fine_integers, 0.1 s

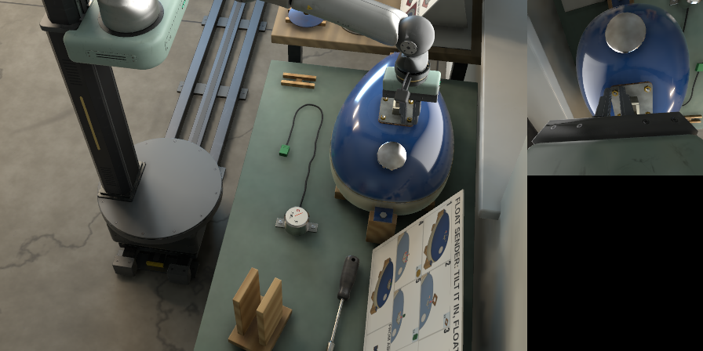R 748 -244 225, 9 -3 -100, -99 7 -9, 13. Camera 680 -1315 1399, -14 59 -80, 98 19 -4
74767,-24405,22457,-21058,22688,-1278,1341

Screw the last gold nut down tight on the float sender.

74768,-24407,22557,-22792,20974,-1267,2436
